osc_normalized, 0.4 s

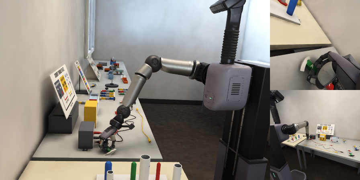R 590 -65 6, -3 9 -100, 95 32 0, 6, tips 15 25 90, 15 49 92, 6 37 53, -8 35 48. Base. Camera 754 1027 568, -24 -94 -23, -97 24 6

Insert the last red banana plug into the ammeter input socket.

[0.071, 0.038, 0.000, 0.002, -0.004, -0.482, 1.00, 0.000, 0.000, 0.000, 0.000, 0.000, 0.000, 0.000, -0.001, -0.006, 0.000, 0.006, -0.005, 0.000, 0.000, 0.000]
